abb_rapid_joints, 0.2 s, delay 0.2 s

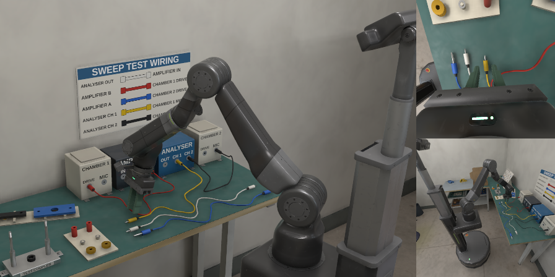R joints -18 51 78 18 45 -73, 602 167 53, 5 25 -97, 98 -19 0, 28. Torso joints 458. Base. Camera -657 1202 989, 62 -68 -39, -73 -68 4
MoveAbsJ [-18.4,50.5,78.2,18.3,45.1,-73.0], vmax, fine, tool0;
g_MoveTo 27.5;
Set_torso [458.4];
Set_base [0.0,0.0,0.0];

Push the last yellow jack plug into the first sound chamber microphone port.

MoveAbsJ [-18.1,51.3,78.2,18.6,44.7,-74.0], vmax, fine, tool0;
